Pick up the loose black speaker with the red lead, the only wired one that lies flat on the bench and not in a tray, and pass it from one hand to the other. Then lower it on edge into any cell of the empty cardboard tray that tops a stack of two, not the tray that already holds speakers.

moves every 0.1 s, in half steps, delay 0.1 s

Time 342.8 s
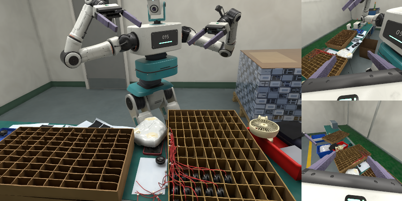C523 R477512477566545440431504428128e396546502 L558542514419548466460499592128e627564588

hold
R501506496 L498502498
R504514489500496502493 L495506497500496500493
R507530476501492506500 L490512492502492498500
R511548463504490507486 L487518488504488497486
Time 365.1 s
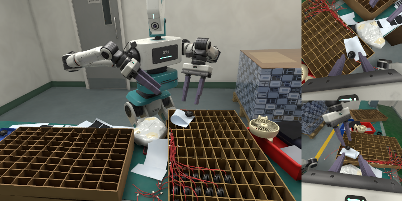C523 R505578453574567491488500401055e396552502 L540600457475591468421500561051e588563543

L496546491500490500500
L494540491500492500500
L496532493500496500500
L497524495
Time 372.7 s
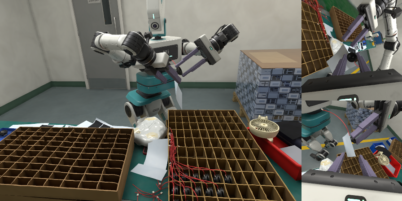C523 R521567450550569552582482445059e447528478 L528561463417554487444419519039e583554541

R506496499498488500500
hold
hold
hold
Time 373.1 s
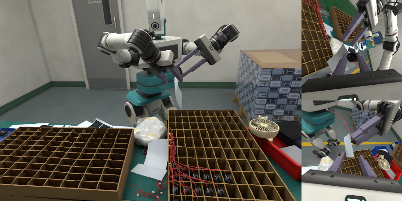C523 R521566450547569554584482450059e452528478 L528561463417554487444419519039e583554541

R502504502
R503506504500500500497
R506510507
R511516512500500500496
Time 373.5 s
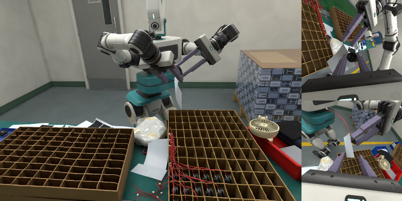C523 R522568450547569554584482450059e451528478 L528561463417554487444419519039e583554541

R513520516
R515522515500500498497
R515522515
R513520514500502500497
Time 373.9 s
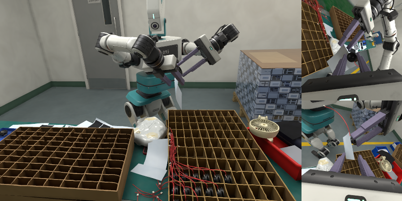C523 R525572454548569554584481450052e449528478 L528561463417554487444419519039e583554541

R508512511
R503506505500500500497
R502504502
R502502500500500500497
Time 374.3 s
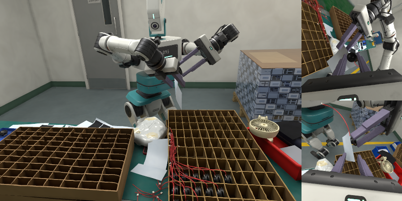C523 R526574455548569554584481449046e448528478 L528561463417554487444419519039e583554541

hold
R500500500500500500497
hold
R500500500500500500497
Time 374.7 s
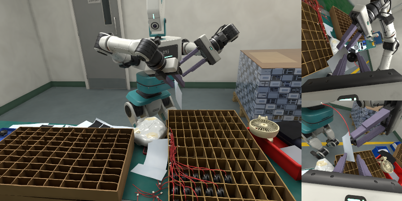C523 R527574455548569554584481449040e448528478 L528561463417554487444419519039e583554541

hold
R500500500500500500497
hold
R500500500500500500497
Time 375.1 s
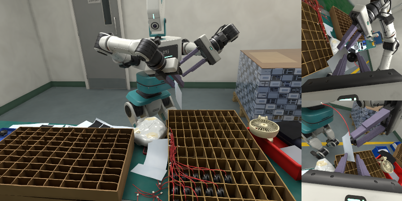C523 R527574455548569554584481449034e448528478 L528561463417554487444419519039e583554541

hold
R500500500500500500497
hold
R500500500500500500497
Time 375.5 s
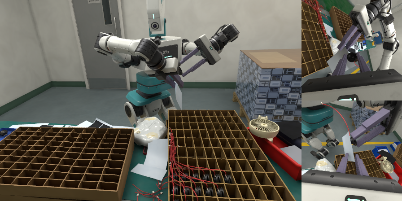C523 R527574455548569554584481449028e448528478 L528561463417554487444419519039e583554541

hold
R500500500500500500497
hold
R500500500500500500497
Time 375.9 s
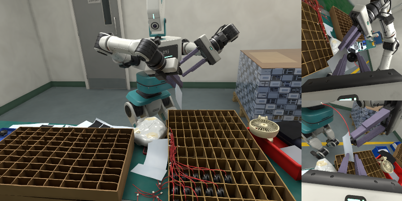C523 R527574455548569554584481449022e448528478 L528561463417554487444419519039e583554541

hold
R500500500500500500497
hold
R500500500500500500497
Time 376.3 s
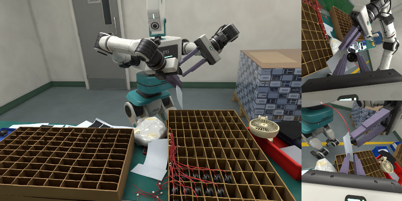C523 R527574455548569554584481449016e448528478 L528561463417554487444419519039e583554541

hold
R500500500500500500497
hold
R500500500500500500497
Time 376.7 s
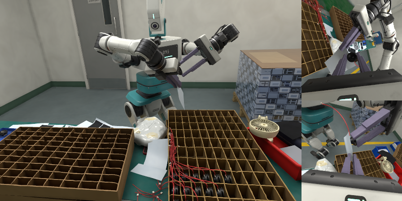C523 R527574455548569554584481449009e448528478 L528561463417554487444419519039e583554541

hold
R500500500500500500497
hold
hold
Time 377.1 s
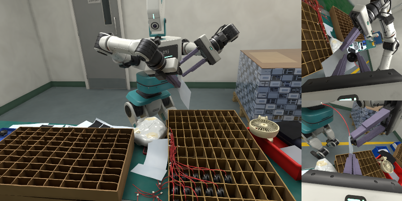C523 R527574455548569554584481449002e448528478 L528561463417554487444419519039e583554541

R500500500500500500508
R500502500
R500504500
hold
